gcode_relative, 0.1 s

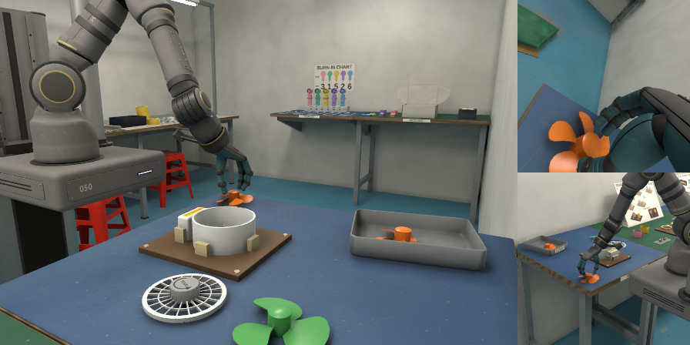R 372 196 835, 0 1 -100, 31 95 1, 36, tips 12 15 104, 20 64 105, 5 63 105. Base. Camera 853 -492 1064, -50 84 -23, 86 51 -1

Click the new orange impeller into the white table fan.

G91 G1 X0.0 Y0.0 Z0.0 A0.0 B0.0 C0.0 S26.0
